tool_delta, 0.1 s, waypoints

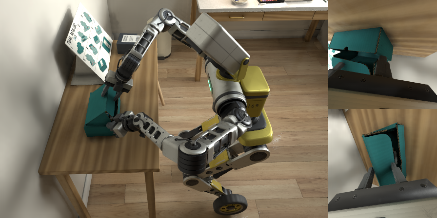R -245 849 867, -53 85 -4, 84 53 5, 48. L -235 903 740, -74 56 38, -45 0 -89, 0. Base. Camera 985, 0 73 68, 100 0 0

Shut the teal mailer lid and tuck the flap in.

R501505515500500500499 L507500504498502499501
